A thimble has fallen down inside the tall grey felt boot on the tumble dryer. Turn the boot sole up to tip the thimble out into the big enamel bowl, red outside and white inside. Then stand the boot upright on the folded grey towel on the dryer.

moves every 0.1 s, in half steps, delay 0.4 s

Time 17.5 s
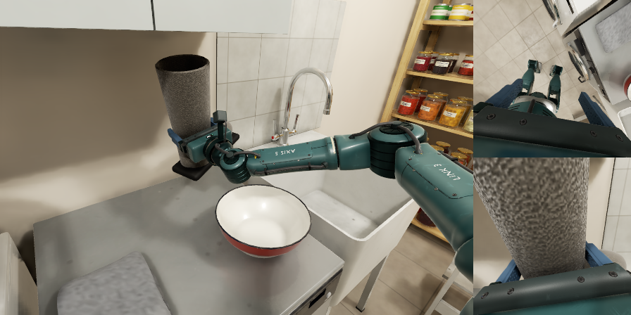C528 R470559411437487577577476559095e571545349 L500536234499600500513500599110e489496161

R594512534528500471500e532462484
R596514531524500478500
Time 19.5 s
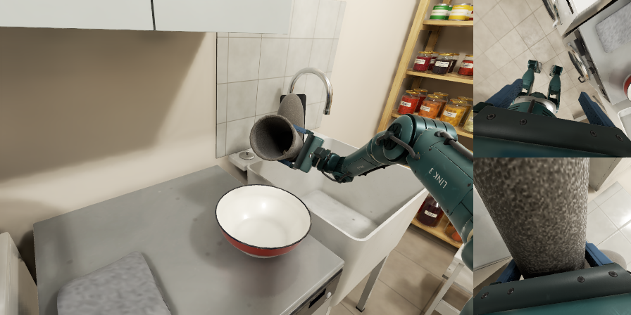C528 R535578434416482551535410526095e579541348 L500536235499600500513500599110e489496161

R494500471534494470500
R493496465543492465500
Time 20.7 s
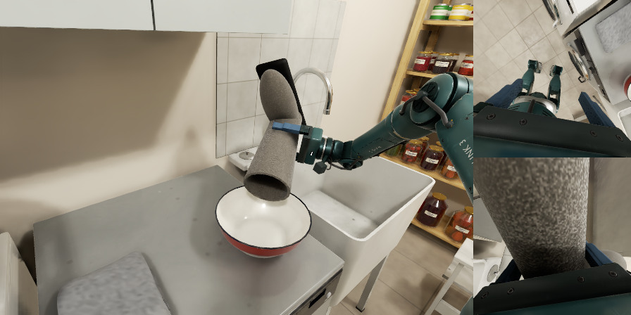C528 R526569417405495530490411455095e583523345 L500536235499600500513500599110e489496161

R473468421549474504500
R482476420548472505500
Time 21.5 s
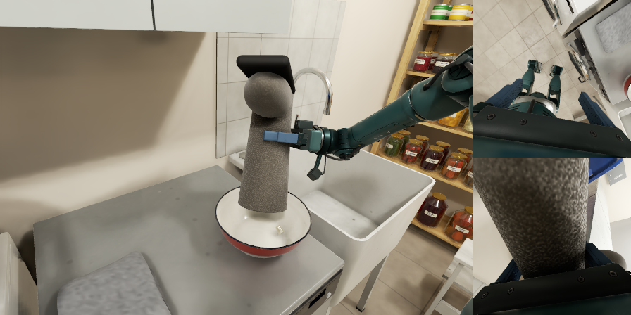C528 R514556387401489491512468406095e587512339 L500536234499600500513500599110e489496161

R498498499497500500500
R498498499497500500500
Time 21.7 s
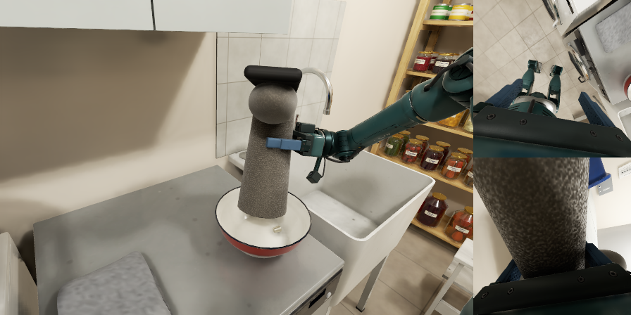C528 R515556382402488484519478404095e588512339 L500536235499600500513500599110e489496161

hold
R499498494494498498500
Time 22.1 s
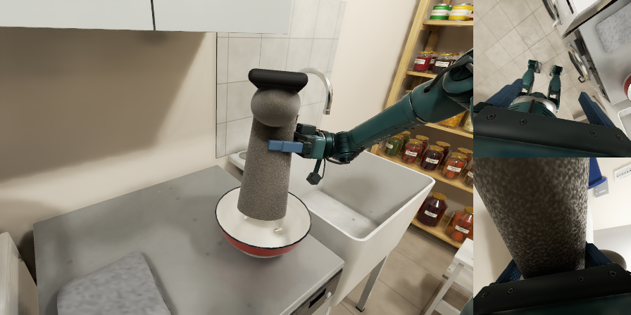C528 R515556381402487482520479404095e588512339 L500536235499600500513500599110e489496161

R475498449462480470500
R470500439454476464500
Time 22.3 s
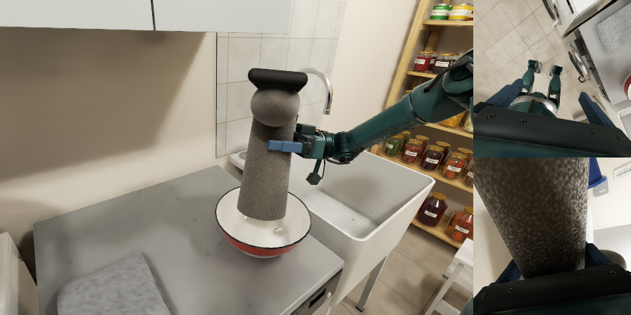C528 R515556381402487482520478405095e588512339 L500536234499600500513500599110e489496161

R468500435452476465500
R467500436450476466500
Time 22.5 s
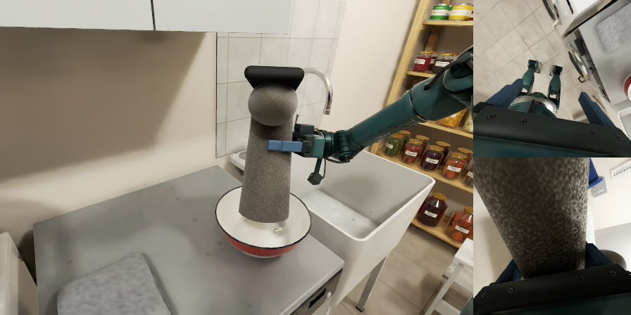C528 R513556379403491479523471407095e587511339 L500536235499600500513500599110e489496161

R467498436449478468500
R466496435446480468500
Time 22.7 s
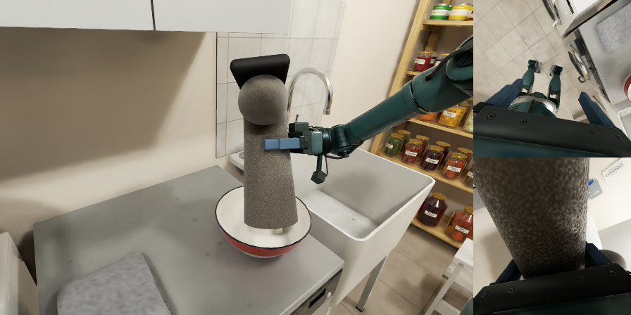C528 R510556373404500472525454415095e586507337 L500536234499600500513500599110e489496161

R464496437446482468500
R465494440448482469500e460492500
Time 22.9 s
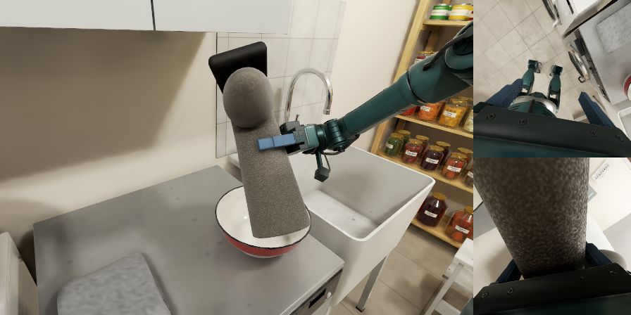C528 R507557366407507464524435427095e582503336 L500536234499600500513500599110e489496161

R464492441447484471500e460494500
R459492440445488470500
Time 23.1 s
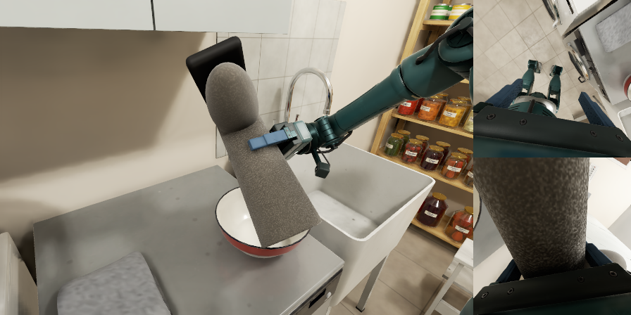C528 R503557359412511455519420444095e579501335 L500536235499600500513500599110e489496161

R459490440444490471500
R458488442446490473500
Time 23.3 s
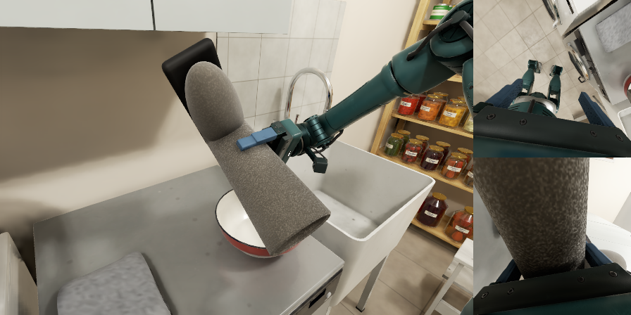C528 R499557352416512447511408462095e575499335 L500536234499600500513500599110e489496161

R454488444445490470500
R453490446445492470500
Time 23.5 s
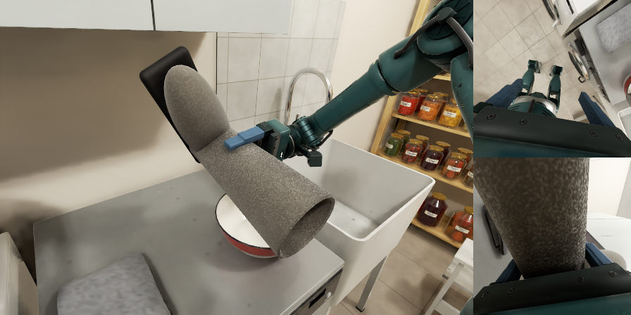C528 R495557345421510440500401483095e570499335 L500536234499600500513500599110e489496161

R452492447445494470500e468508504
R451494449446496468500e465510504
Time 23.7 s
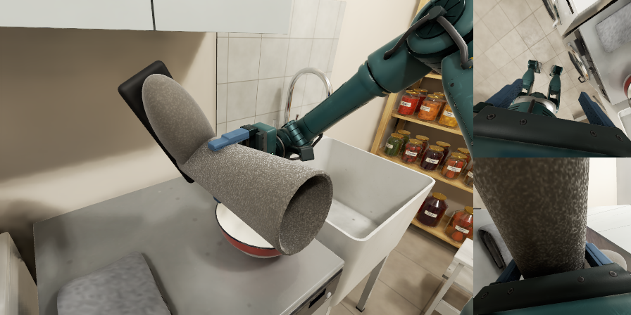C528 R490556339424506435488401504095e567498335 L500536234499600500513500599110e489496161

R448498449448498467500e466512502
R445504453448500467500e466516505
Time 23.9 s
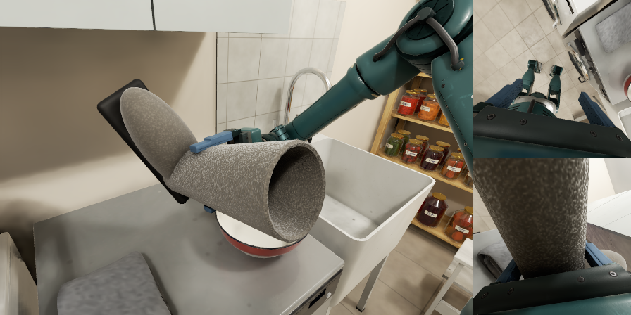C528 R485555333427502431475406524095e563499335 L500536234499600500513500599110e489496161

R443512456449502465500
R442524457453504463500
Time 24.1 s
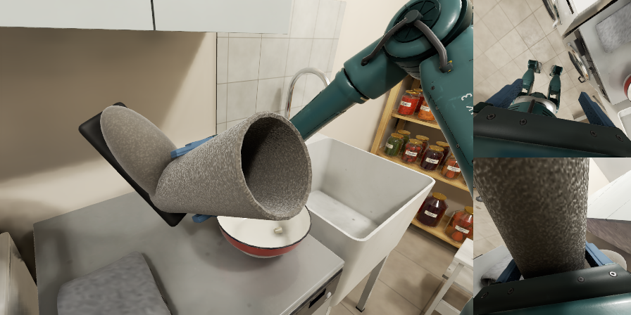C528 R480555327429497430462417542095e560500336 L500536234499600500513500599110e489496161

R441538462457508461500
R445548470464510464500e456526503
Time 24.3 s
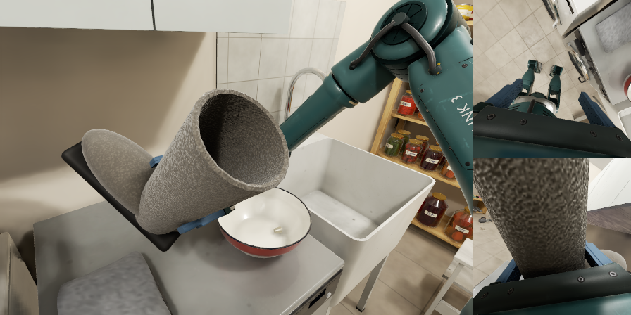C528 R474555322429492430451434557095e556501336 L500536234499600500513500599110e489496161

R454556479474512468500e457526501
R462560487484514474500e464526501
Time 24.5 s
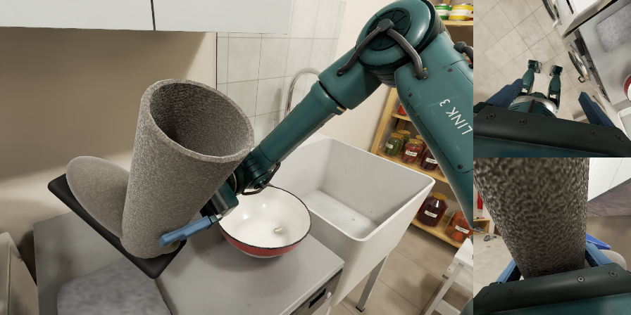C528 R468557317427490432443454568095e552503336 L500536234499600500513500599110e489496161

R472554494494512481500e473524503
R481542499499510487500e480518500
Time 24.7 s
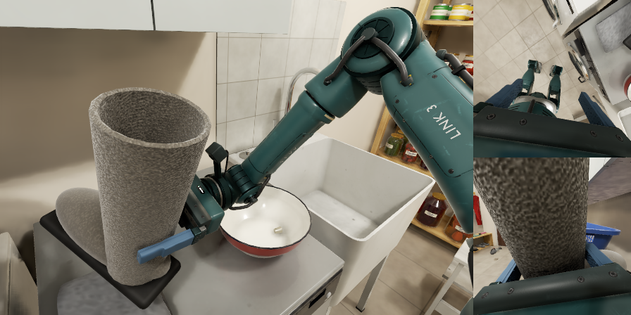C528 R462562313424491436439475575095e547506337 L500536234499600500513500599110e489496161

R490528500502506494500
R496516499502504497500
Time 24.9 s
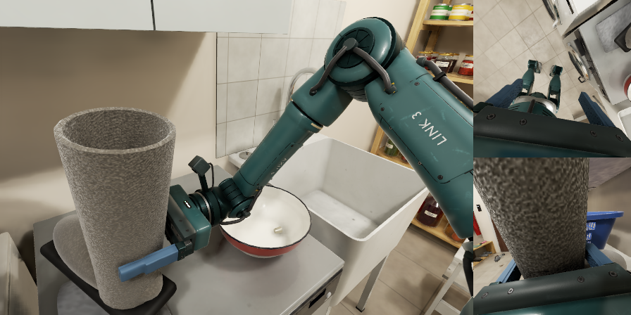C528 R457569310420494440440490580095e542508337 L500536234499600500513500599110e489496161

hold
hold
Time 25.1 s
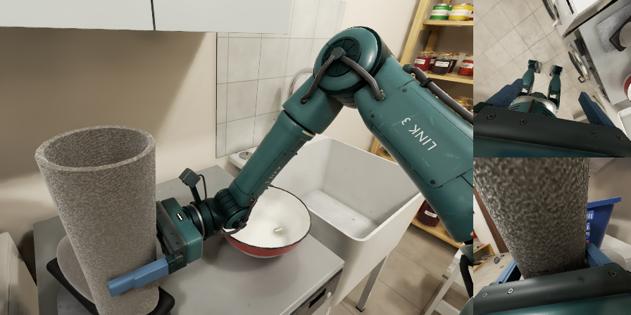C528 R454575310418499443443496582095e539511337 L500536234499600500513500599110e489496161

hold
R500504503
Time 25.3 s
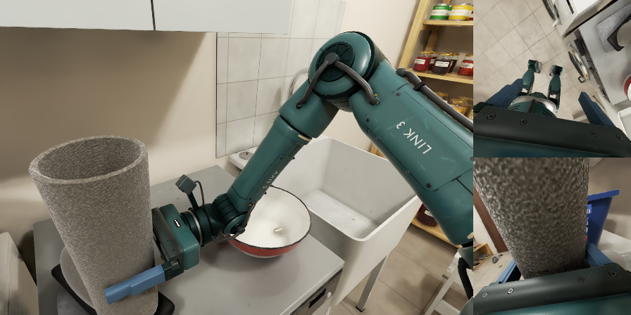C528 R453577310417501444444497583095e538512337 L500536234499600500513500599110e489496161

R500508503
hold
hold
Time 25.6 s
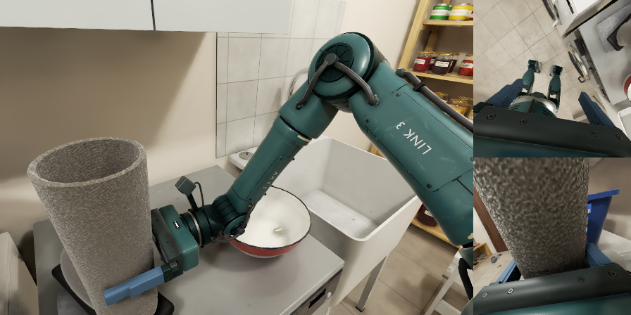C528 R453578309417501445445496583095e537513337 L500536234499600500513500599110e489496161

hold
R500508503500500500515
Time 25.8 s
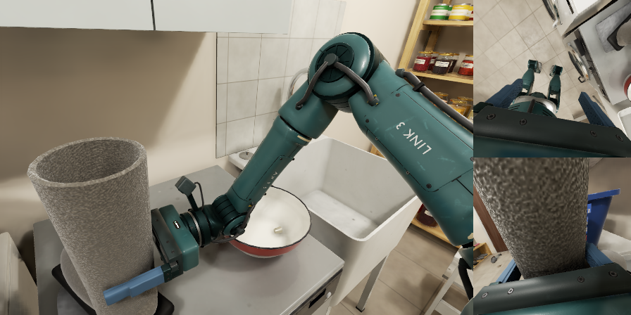C528 R453578310417501445445496583095e537513337 L500536234499600500513500599110e489496161

hold
hold
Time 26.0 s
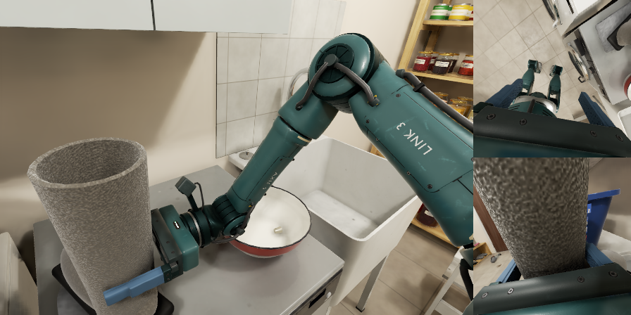C528 R453578310417501445445496583095e537513337 L500536234499600500513500599110e489496161

R501500498
R508500503
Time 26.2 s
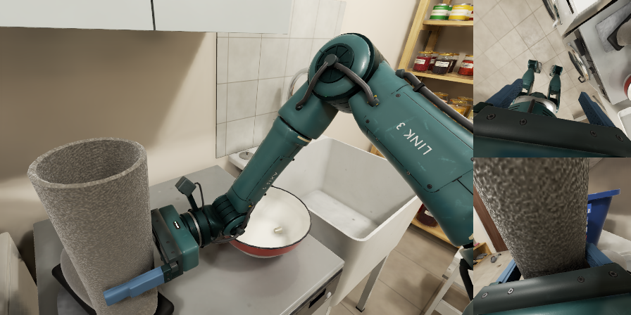C528 R453578310417501445445496583095e537513337 L500536234499600500513500599110e489496161

R519500511
R536496522
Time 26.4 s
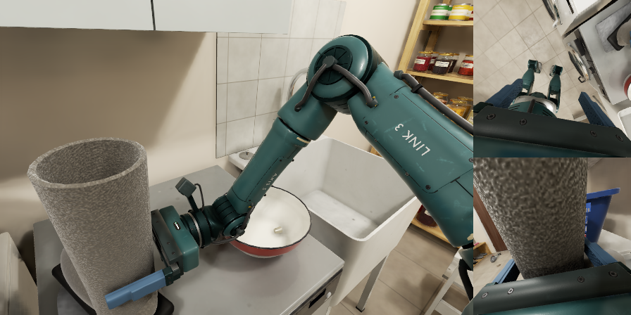C528 R453579310417501445445496583109e537514337 L500536234499600500513500599110e489496161

R552490533
R564484542e534476500
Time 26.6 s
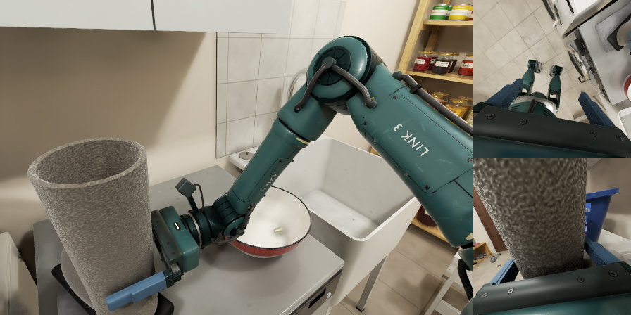C528 R453579310417501445445496583110e537514338 L500536234499600500513500599110e489496161

R569480545e534468495
R570476544e529468491
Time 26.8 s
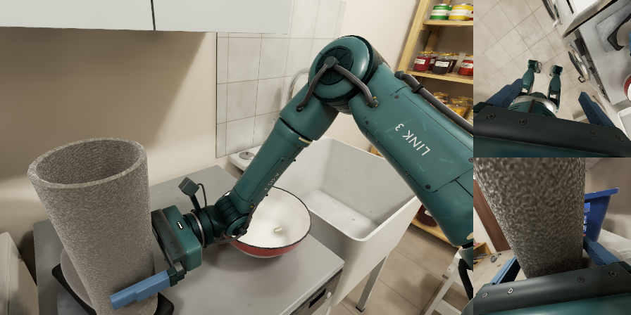C528 R455579311417501445445496583110e538513338 L500536234499600500513500599110e489496161

R570470544
R560472539
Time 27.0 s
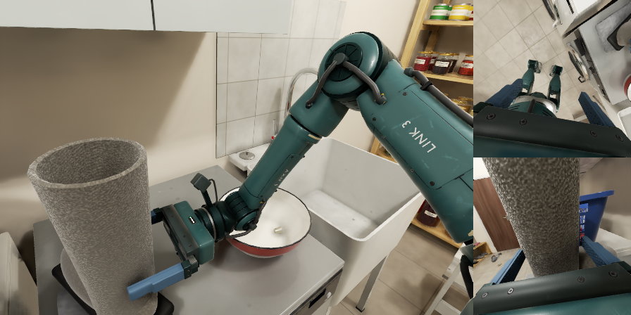C528 R460578314417501445445495583110e543512339 L500536234499600500513500599110e489496161

R543478529
R524486515
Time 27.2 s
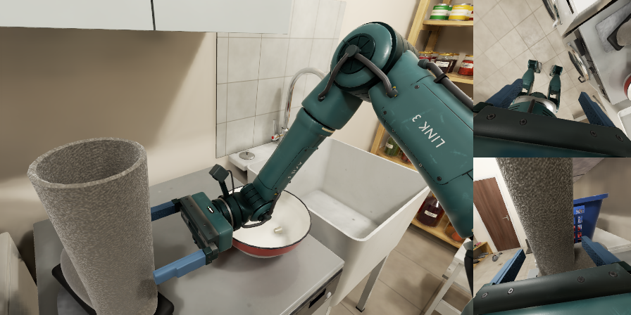C528 R468576319416501445445495583110e546508338 L500536234499600500513500599110e489496161

R510492507
R502498501
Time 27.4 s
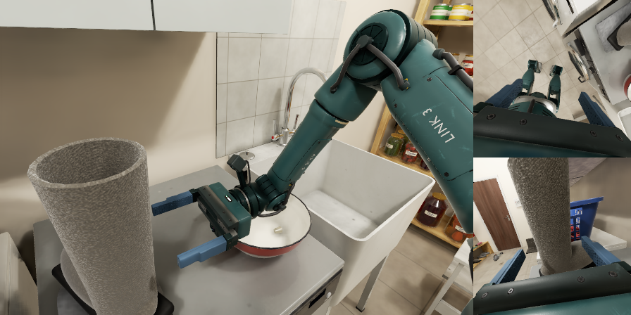C528 R475573324416501445445495583110e549505337 L500536234499600500513500599110e489496161

hold
hold
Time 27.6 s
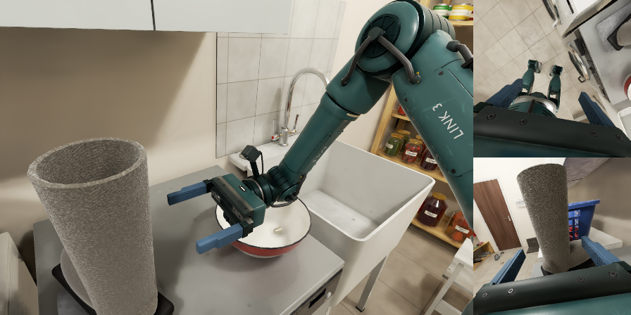C528 R480570327416501445445495583110e551503336 L500536234499600500513500599110e489496161

hold
hold
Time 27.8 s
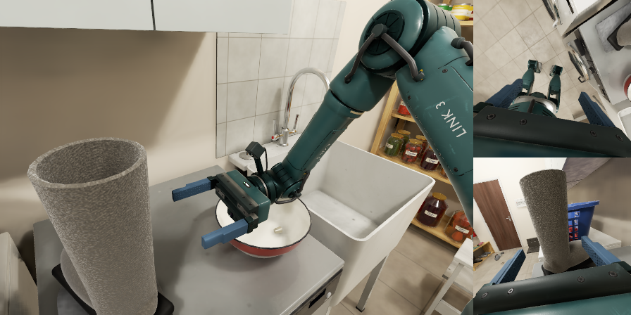C528 R481569328416501445445495583110e552502336 L500536234499600500513500599110e489496161

hold
hold
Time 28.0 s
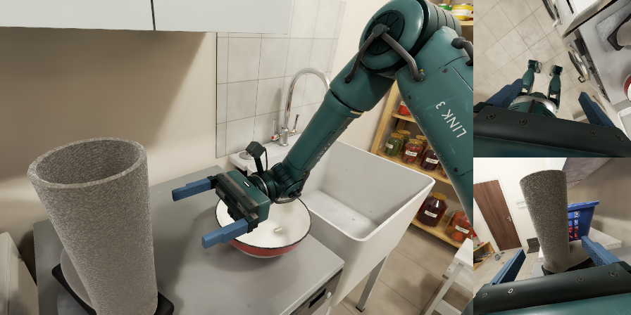C528 R481569328417501445445495583110e552502336 L500536234499600500513500599110e489496161

hold
hold
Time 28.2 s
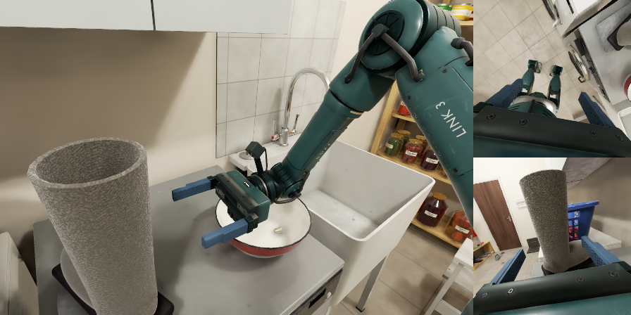C528 R481569328417501445445495583110e552502336 L500536234499600500513500599110e489496161

hold
hold
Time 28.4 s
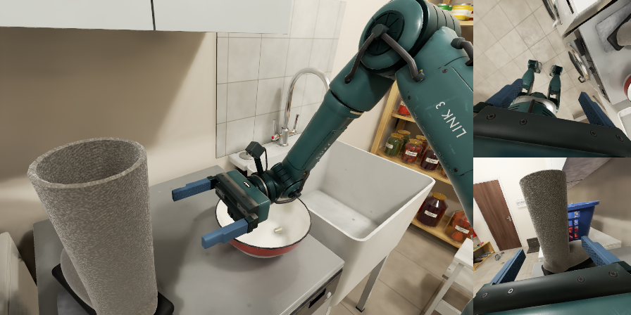C528 R481569328417501445445495583110e552502336 L500536234499600500513500599110e489496161

hold
hold
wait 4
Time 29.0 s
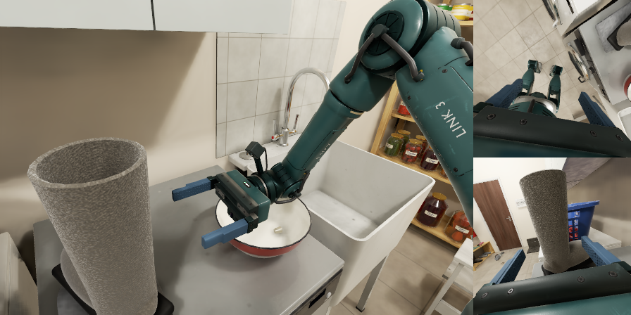C528 R481569328417501445445495583110e552502336 L500536234499600500513500599110e489496161

hold
hold
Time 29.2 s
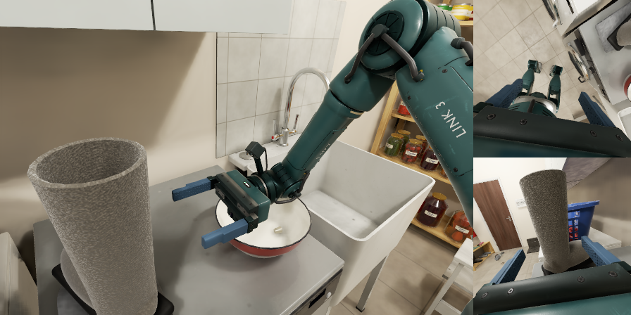C528 R481569328417501445445495583110e552502336 L500536234499600500513500599110e489496161

hold
hold
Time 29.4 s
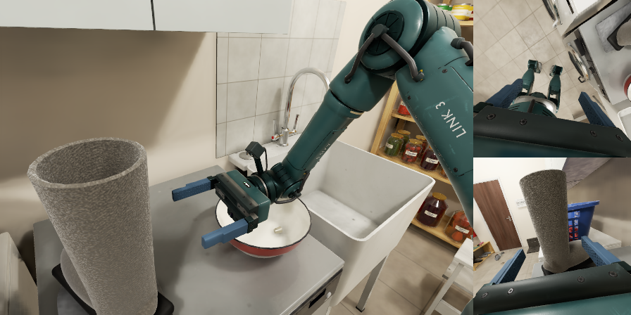C528 R481569328417501445445495583110e552502336 L500536234499600500513500599110e489496161

done
